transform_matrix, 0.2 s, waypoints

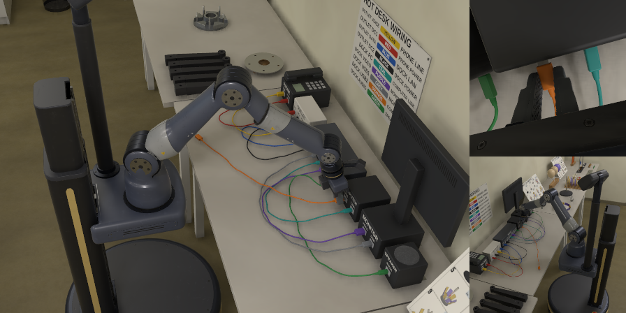R 634 -181 40, 28 0 -96, 0 -100 0, 16. Base. Camera -38 -1305 1280, 21 73 -65, 96 -26 2
matrix: 0.960 0.004 0.279 0.634 0.004 -1.000 0.000 -0.181 0.279 0.001 -0.960 0.040; gripper: 0.016
base: 0.000 0.000 0.000

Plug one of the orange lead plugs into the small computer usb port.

matrix: 0.959 0.004 0.283 0.641 0.004 -1.000 -0.001 -0.180 0.283 0.002 -0.959 0.040; gripper: 0.000
